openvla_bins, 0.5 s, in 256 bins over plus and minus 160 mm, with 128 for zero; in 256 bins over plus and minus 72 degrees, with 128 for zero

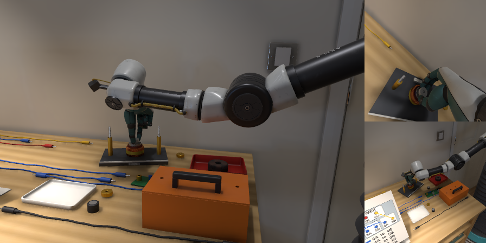R -148 51 846, -3 97 23, 7 -23 97, 18, tips 15 30 124, 24 63 125, 6 64 125, -10 42 56, -22 42 51. Base. Camera 1138, 3 -97 -23

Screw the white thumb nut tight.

129 128 128 129 73 114 73 127 117 130 129 135 129 128 135 129 128 128 128 128 128 128 128 128 128
